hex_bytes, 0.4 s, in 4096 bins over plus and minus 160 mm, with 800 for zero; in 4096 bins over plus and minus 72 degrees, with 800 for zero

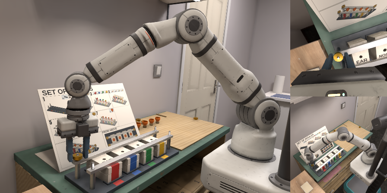R -189 316 623, 0 100 0, 80 0 60, 37. Base. Camera 1286, 1 18 98, 100 -6 0

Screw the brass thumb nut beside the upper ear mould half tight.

8017FF8058007FC28BA99800800800
